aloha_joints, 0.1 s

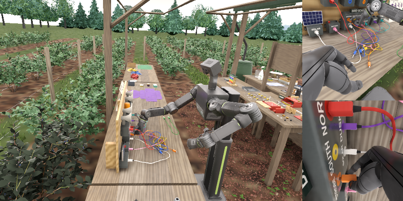R joints 50 1 -42 57 42 -60 166, 679 55 906, 66 70 -26, -20 -17 -97, 2, tips 2 29 103, 13 50 106, 5 38 53, -9 36 47, -18 35 43. L joints 39 117 -73 115 -18 54 141, 272 373 1021, -36 -66 -66, -93 34 18, 11, tips 12 -23 105, 13 -56 105, 5 -37 62, -8 -34 56, -18 -33 50. Torso joints 760. Base. Camera 668 1474 1739, -8 -93 -35, -100 7 5
[0.675, 2.038, -1.267, 2.012, -0.322, 0.950, 2.453, 0.14, 0.012, -0.023, 0.105, 0.013, -0.056, 0.105, 0.005, -0.037, 0.062, -0.008, -0.034, 0.056, -0.018, -0.033, 0.050, 0.870, 0.012, -0.729, 0.987, 0.728, -1.044, 2.890, 0.03, 0.002, 0.029, 0.103, 0.013, 0.050, 0.106, 0.005, 0.038, 0.053, -0.009, 0.036, 0.047, -0.018, 0.035, 0.043, 0.760, 0.000, 0.000, 0.000]

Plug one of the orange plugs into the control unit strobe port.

[0.675, 2.037, -1.267, 2.011, -0.322, 0.951, 2.454, 0.13, 0.012, -0.023, 0.105, 0.013, -0.055, 0.105, 0.005, -0.037, 0.062, -0.008, -0.034, 0.055, -0.018, -0.033, 0.050, 0.869, 0.013, -0.730, 0.988, 0.728, -1.045, 2.890, 0.09, 0.004, 0.025, 0.103, 0.012, 0.057, 0.105, 0.005, 0.038, 0.054, -0.009, 0.035, 0.048, -0.018, 0.034, 0.044, 0.760, 0.000, 0.000, 0.000]
